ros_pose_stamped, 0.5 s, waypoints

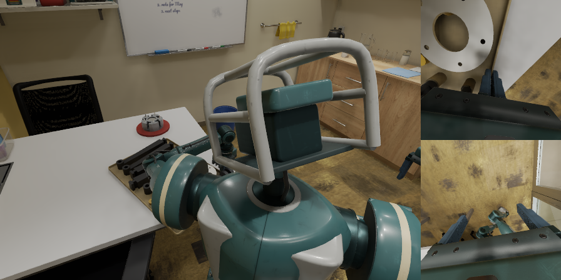R 367 -401 233, 1 0 -100, -70 -72 -1, 110. L 454 234 18, 0 3 -100, 92 -39 -1, 4. Base. Camera -307 -6 733, 77 31 -56, 37 -93 -1
right_pose: {position: {x: 0.3674, y: -0.4007, z: 0.2326}, orientation: {x: -0.927, y: 0.376, z: -0.005, w: 0.001}}
right_gripper: {position: 0.1100}
left_pose: {position: {x: 0.4535, y: 0.2342, z: 0.0175}, orientation: {x: -0.835, y: -0.550, z: -0.007, w: 0.011}}
left_gripper: {position: 0.0038}
base: {forward: 0.0000, left: 0.0000, turn_left: 0.000}

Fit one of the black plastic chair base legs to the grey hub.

right_pose: {position: {x: 0.3679, y: -0.4010, z: 0.2321}, orientation: {x: -0.927, y: 0.376, z: -0.005, w: 0.001}}
left_pose: {position: {x: 0.4529, y: 0.2586, z: 0.0590}, orientation: {x: -0.855, y: -0.518, z: -0.001, w: 0.002}}
left_gripper: {position: 0.0190}
base: {forward: 0.0001, left: -0.0001, turn_left: -0.001}
